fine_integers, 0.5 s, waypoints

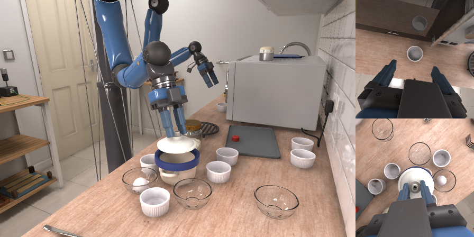R 546 -513 147, 35 -20 -92, -50 -87 0, 30. L 405 235 150, 50 0 -86, 0 -100 0, 94. Base. Camera 833 -1075 391, -43 85 -31, 90 44 -2
54616,-51261,14691,28764,-7671,6042,3030,40466,23520,14987,30299,-64,8168,9392,0,0,0

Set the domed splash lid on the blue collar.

54622,-51178,13272,28681,-7636,6178,0,40448,23528,14994,30300,-64,8170,9400,-3,2,0
